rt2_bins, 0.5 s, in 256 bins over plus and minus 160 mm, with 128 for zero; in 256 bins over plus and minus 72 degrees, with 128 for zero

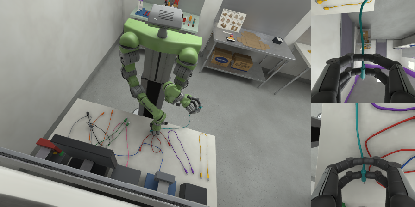R 375 116 25, 1 -2 -100, 91 41 0, 0, tips 18 -3 129, 18 6 129, -18 11 129, -18 -10 129. L 291 368 356, 13 92 -37, -99 14 0, 0, tips 19 5 129, 18 -4 130, -18 -10 129, -18 11 129. Base. Camera 893 94 1124, -59 -2 -81, -23 96 14

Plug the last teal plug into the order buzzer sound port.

0 163 49 171 116 122 200 255 128 128 128 128 128 128 128 128 128 128 128 128 183 83 121 118 130 88 255 128 128 128 128 128 128 128 128 128 128 128 128 128 128 128
